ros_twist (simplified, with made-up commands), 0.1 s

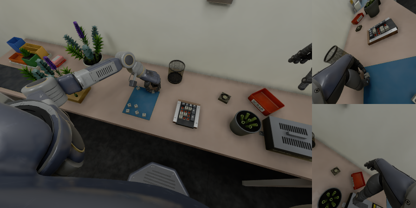R 517 -313 1164, 0 0 -100, 100 0 0, 96, tips 15 -12 123, 21 106 124, 4 106 125, -13 107 122, -28 104 102. L 516 167 879, 0 0 -100, -38 92 0, 9, tips 15 -29 124, 15 -64 125, 7 -43 75, -10 -40 66, -21 -39 60. Base. Head 17 59. Camera 99 20 1467, 49 15 -86, 30 -95 0

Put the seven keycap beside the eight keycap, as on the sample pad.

right_twist: {linear: {x: 0.000, y: 0.000, z: 0.000}, angular: {x: 0.00, y: 0.00, z: 0.00}}
right_gripper: {position: 0.096}
right_thumb: {thumb_x: 0.000, thumb_y: 0.000, thumb_z: 0.000}
right_index: {index_x: 0.000, index_y: 0.000, index_z: 0.000}
right_middle: {middle_x: 0.000, middle_y: 0.000, middle_z: 0.000}
right_ring: {ring_x: 0.000, ring_y: 0.000, ring_z: 0.000}
right_little: {little_x: 0.000, little_y: 0.000, little_z: 0.000}
left_twist: {linear: {x: 0.000, y: 0.000, z: 0.000}, angular: {x: 0.00, y: 0.00, z: 0.00}}
left_gripper: {position: 0.004}
left_thumb: {thumb_x: 0.000, thumb_y: -0.010, thumb_z: 0.000}
left_index: {index_x: 0.010, index_y: 0.010, index_z: 0.000}
left_middle: {middle_x: 0.000, middle_y: 0.000, middle_z: 0.000}
left_ring: {ring_x: 0.000, ring_y: 0.000, ring_z: 0.000}
left_little: {little_x: 0.000, little_y: 0.000, little_z: 0.000}
cmd_vel: {linear: {x: 0.000, y: 0.000}, angular: {z: 0.00}}
head: {pan: 0.00, tilt: 0.00}
